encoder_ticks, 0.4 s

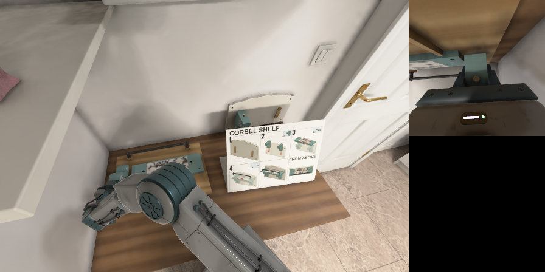R joints -96 67 30 81 -111 60 -52, -99 697 55, 40 71 -58, -87 49 0, 40. Torso joints 534. Base. Head 50 50. Camera -27 209 760, 41 49 -77, 76 -65 0
954,2813,2390,2969,783,2729,1458,40,534,0,0,2048,2614,2622

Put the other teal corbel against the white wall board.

1067,2682,2446,3098,811,2704,1554,30,535,0,0,2048,2614,2622
